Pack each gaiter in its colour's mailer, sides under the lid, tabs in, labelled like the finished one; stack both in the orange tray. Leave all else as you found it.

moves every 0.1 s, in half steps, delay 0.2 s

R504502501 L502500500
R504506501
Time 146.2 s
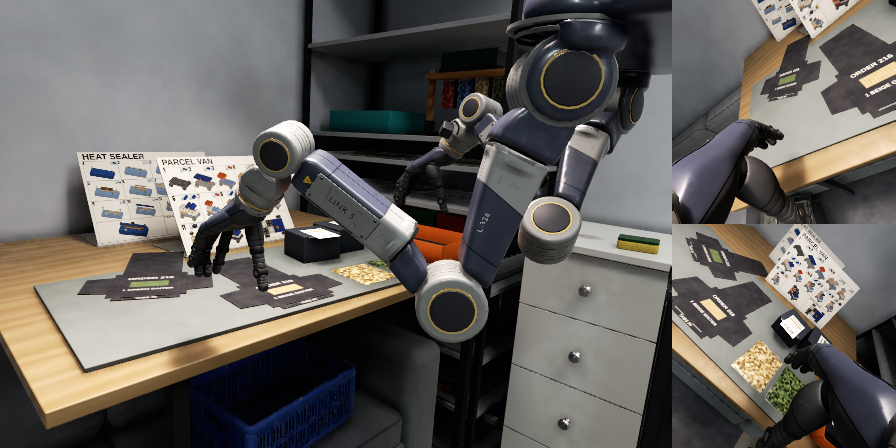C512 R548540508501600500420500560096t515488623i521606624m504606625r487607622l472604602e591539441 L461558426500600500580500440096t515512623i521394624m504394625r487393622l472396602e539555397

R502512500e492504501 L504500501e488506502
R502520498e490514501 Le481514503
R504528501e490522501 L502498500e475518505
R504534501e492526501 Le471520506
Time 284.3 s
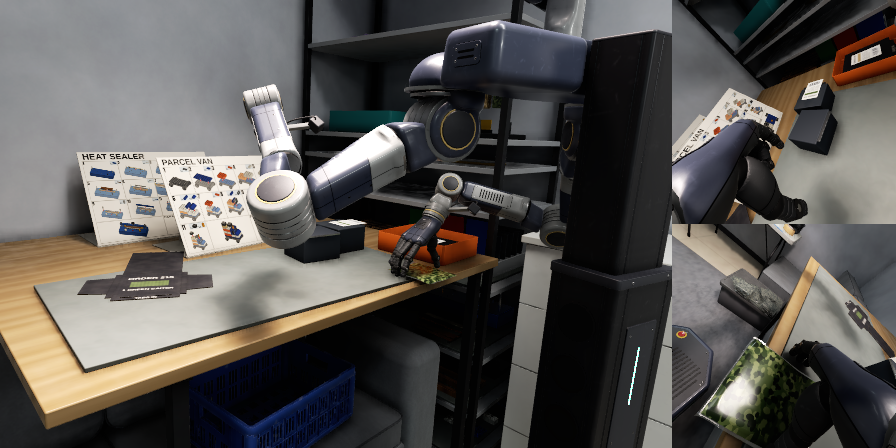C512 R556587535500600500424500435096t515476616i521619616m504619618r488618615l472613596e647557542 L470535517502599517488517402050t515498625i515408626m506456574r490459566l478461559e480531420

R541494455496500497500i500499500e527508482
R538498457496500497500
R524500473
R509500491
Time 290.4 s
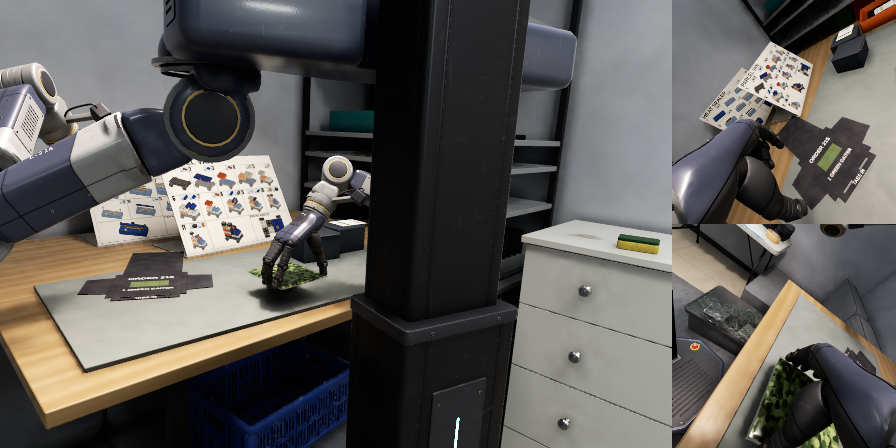C512 R483575477503600497424500435096t515482620i521610623m504609624r488610620l472600605e569557492 L388535468502599517488517402050t515498625i515408626m506456574r490459566l478461559e397531371

hold
hold
hold
R461502505500506500500
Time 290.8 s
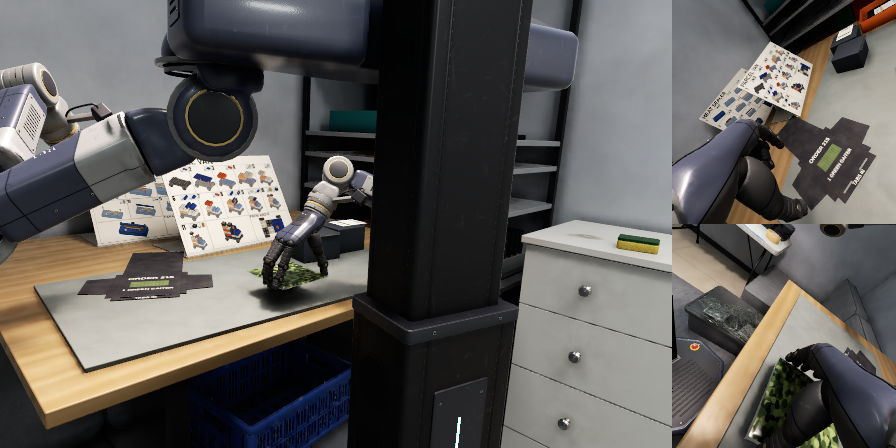C512 R482575476503600497424500435096t516482620i521610623m504609625r488609620l472600605e568557492 L387535468502599517488517402050t515498625i515408626m506456574r490459566l478461559e397531371

R416502509500514500500
R398500510500516500500t497507501m500497500r500498501
R397500512500516502500
R400500510500516502500
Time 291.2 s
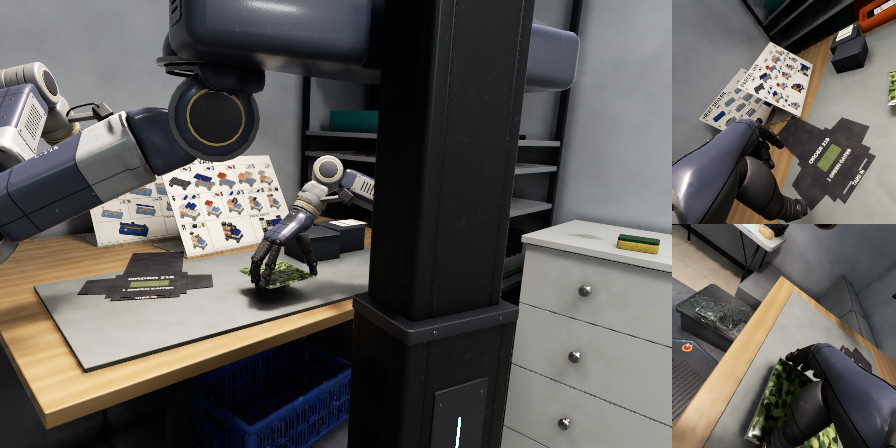C512 R471575478503600497420501440096t516482620i521610623m504609625r488609620l472600605e556554498 L388535468502599517488517402050t515498625i515408626m506456574r490459566l478461559e397531371

R402500511502516502500e419466527
R400500510502516502500r500496501e418462521
R400500510500516502500e418464511
R400500510500516502500
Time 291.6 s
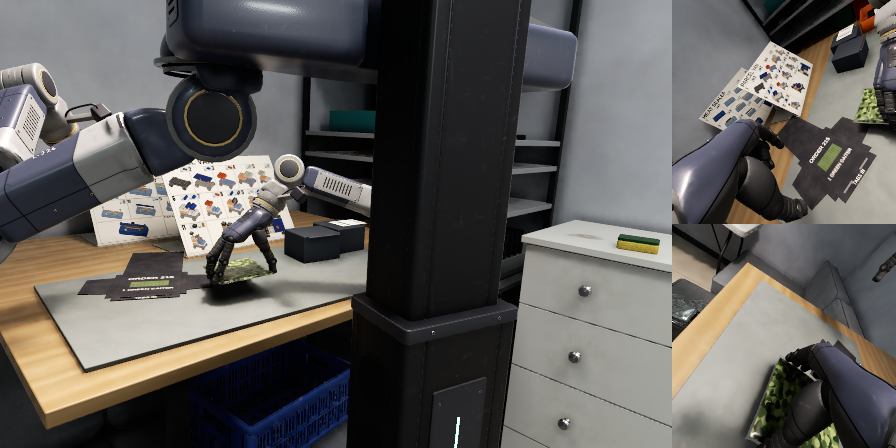C512 R448575480503600497414501449096t515483620i521610623m504610624r488610621l472600605e539547503 L387535468502599517488517402050t515498625i515408626m506456574r490459566l478461559e397531371

R400500510502516502500
R399500512502518502500
R399498512502518502500
R399498512502516502500
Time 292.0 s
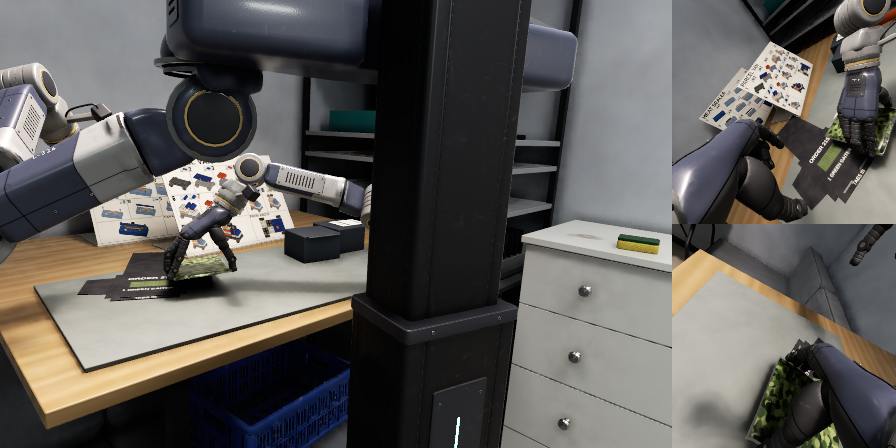C512 R425575482503600496408501460096t515483620i521610623m504609624r488609621l472600605e520540502 L387535468502599517488517402050t515498625i515408626m506456574r490459566l478461559e397531371

R408500509500514502500
R445500504500510502500
R484500502
hold
